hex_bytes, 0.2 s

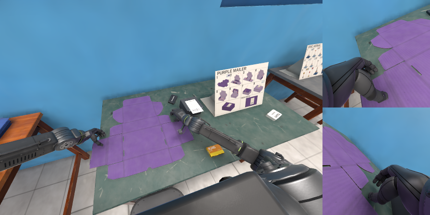R 82 573 439, -23 88 40, -46 -47 76, 24, tips 12 22 104, 18 59 105, 3 58 105, -11 59 102, -23 61 92. L -332 569 277, 41 91 -8, 26 -20 -94, 57, tips 13 -5 104, 18 -74 106, 3 -75 106, -10 -74 102, -23 -77 91. Base. Camera 1373, 0 74 68, 100 0 0

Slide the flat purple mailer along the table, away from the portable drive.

7F980E819800800800A358008008008008008008008008008008008008008008007FA7E58078008008004978008008008008008008008008007FA7F48078008008007517F3806
